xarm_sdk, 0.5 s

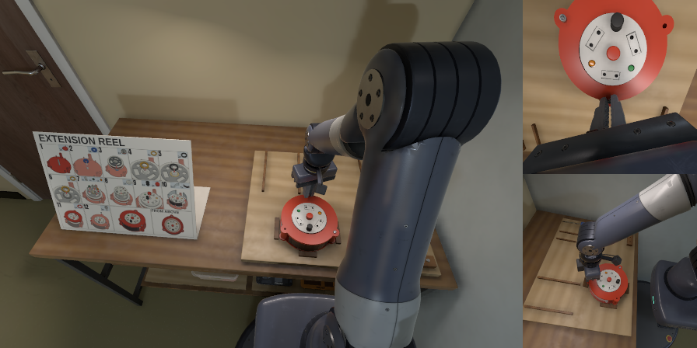R 455 48 884, 0 0 -100, -34 94 0, 7. Base. Camera 16 159 1511, 62 5 -78, 7 -100 0
arm.set_servo_cartesian([455.2, 48.2, 883.6, -179.9, 0.1, -159.9])
arm.set_gripper_position(56)
base.move(0.0, 0.0, 0.0)

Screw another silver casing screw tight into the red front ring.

arm.set_servo_cartesian([455.7, 48.5, 883.2, -179.9, 0.0, -158.9])
arm.set_gripper_position(172)
base.move(-0.1, 0.0, 0.0)
